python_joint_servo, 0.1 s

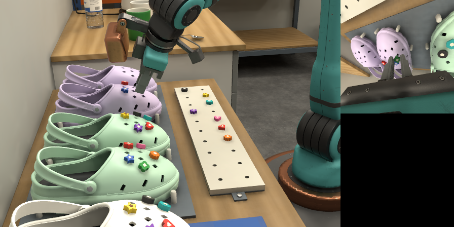R joints -48 -2 111 -32 68 46, 530 364 106, 43 -24 -87, -16 93 -34, 17. Camera 264 1239 446, 20 -89 -41, -98 -21 -3
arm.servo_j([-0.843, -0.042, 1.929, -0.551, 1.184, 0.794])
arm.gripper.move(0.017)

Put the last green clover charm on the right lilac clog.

arm.servo_j([-0.839, -0.032, 1.932, -0.566, 1.172, 0.799])
arm.gripper.move(0.000)
